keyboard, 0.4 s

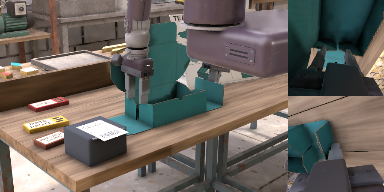R 231 457 1448, -21 96 -17, 76 27 59, 0. L -23 413 1252, -1 100 1, 64 2 -77, 52. Base. Camera 493, 0 31 95, 100 0 0

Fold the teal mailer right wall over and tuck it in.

R> a4 f15 s4 i3 l3
